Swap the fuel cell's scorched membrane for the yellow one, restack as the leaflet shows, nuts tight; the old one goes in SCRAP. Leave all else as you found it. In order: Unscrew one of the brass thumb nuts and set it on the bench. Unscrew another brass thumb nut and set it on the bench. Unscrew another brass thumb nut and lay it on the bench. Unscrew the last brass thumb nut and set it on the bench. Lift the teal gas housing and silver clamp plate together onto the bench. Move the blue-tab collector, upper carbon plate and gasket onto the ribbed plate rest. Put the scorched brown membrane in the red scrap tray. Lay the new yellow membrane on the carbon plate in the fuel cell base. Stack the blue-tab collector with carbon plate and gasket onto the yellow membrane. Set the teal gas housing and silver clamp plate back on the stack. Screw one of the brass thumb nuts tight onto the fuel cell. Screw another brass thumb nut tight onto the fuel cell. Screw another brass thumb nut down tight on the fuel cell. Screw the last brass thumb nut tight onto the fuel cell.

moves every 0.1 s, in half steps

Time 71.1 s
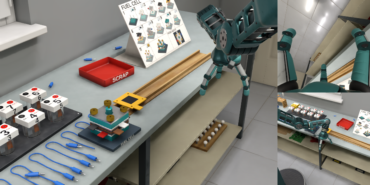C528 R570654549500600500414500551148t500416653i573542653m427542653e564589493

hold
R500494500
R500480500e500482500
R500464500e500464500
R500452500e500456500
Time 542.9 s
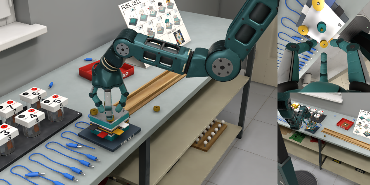C528 R476655509502600499589498455040t500471652i524514652m476514652e553602484

hold
R502502501500500500500
hold
hold
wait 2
R501504498
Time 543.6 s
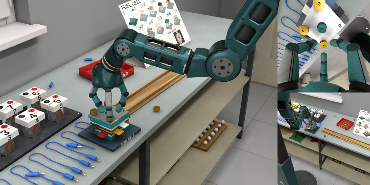C528 R476655510502600499589498455040t500471652i524514652m476514652e554602484

hold
hold
hold
R500516500t500505500i495497500m504498500
R499530502t500511500i490494500m509495500
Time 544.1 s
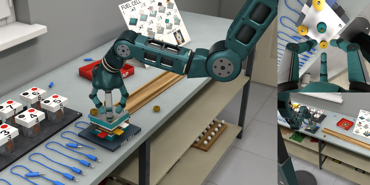C528 R476657509502600499589498455039t500472652i524514653m476514652e554602484

R500522500t500512500i490494500m510494500
R500506500500506500500t500503499i496498498m504498499
R500500500500528500500t500507497i490494495m510494495
R500500500498554499500t500513494i483490490m517490490
R500500500500582500500t500516492i480489488m520488488
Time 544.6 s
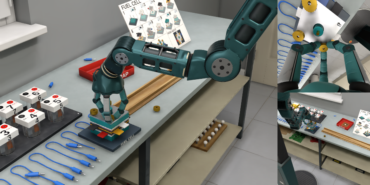C528 R476660509503600498582497442020t500481652i515509651m484509652e552601483

R500500500500602500500i481489489
R498500499500610500500
R498498499500612500500
R498498499502612501500
R497498501502610501500
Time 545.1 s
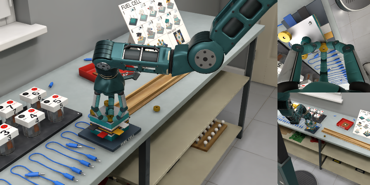C528 R476660509499600497488497401019t500483651i515508651m484509651e539594482

R497498501499610502500
R497498501498612503500
R497498501498610503500
R499498502498610503500
R499498502497610505500
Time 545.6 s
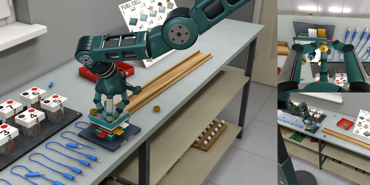C528 R476660509495600500408495460019t500483651i515509651m484509651e524580488

R499498502497612505500
R499498502495612504500
R499498502493614503500
R499498502493614503500
R499500502493612503500
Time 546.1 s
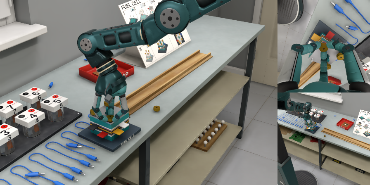C528 R476660509494600504414493551019t500483651i515509651m485509651e523575497

R499498502494612501500
R499498502494612501500
R498500503496614500500
R499498502496612500500
R499498502497614501500
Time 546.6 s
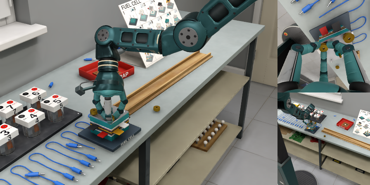C528 R476660509501600504512496599019t500482651i515509652m485509651e536588498

R499498502499614502500
R499498502500614504500
R500498500500614504500
R500498500501612503500i482488489m518488489
R502502501501610503500i482488488m519487488
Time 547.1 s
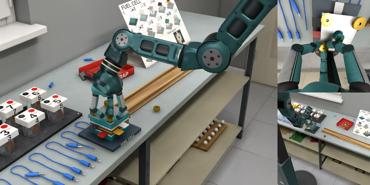C528 R476660509504600502592495540019t500482651i515509652m485509651e551599490

R499500502500596504500i481488488m518488489
R500498500500574504500i482488488m518488488
R498498499501542503500i483489489m519488488
Ri483489489m518488488
Ri483488489m518488489
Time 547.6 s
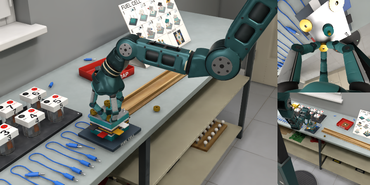C528 R476660509503600499599497486019t500482651i514508652m485509651e554602486

Ri483488489m518488489
Rt500511495i487491492m514490492
Rt500504499i495497498m505497498
Rt500499500i501500500m499500500
Rt500499500
Rt500498500i501501500m499501500
R500490500500496500500t500498499i501501499m499501499
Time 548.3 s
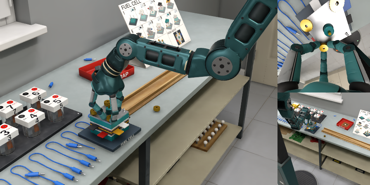C528 R476660509503600500599497486023t500480652i517510652m483510652e554602486

R500480500500486500500t500494500i506503500m495503500
R500480500500464500500t500493501i508505500m493504500
R500486500500442500500t500494501
R502492501500418500500
R500496500498400499500t500498500i501501500
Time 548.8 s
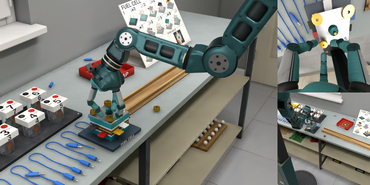C528 R476655509503600501596497529040t500472652i525514652m476514652e552600489

R499500502498392499500
R499500502500392500500
R499500502500390500500
R499500502500390500500
R500498500499392502500
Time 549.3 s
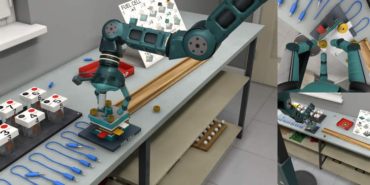C528 R476656510501600503524496597041t500471652i525514652m475514652e539591497

R500498500499390502500
R500500500502392501500
R498500499502390501500
R498500499502390501500
R499498497503390499500
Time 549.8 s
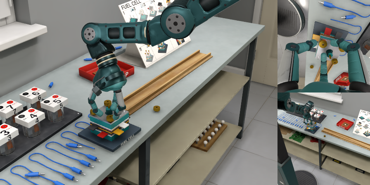C528 R476656510496600503436496576041t500471652i525514652m475514652e524577498

R501498498503392499500
R500498500501392498500
R500500500501390498500
R500500500503390499500
R501500498503390499500
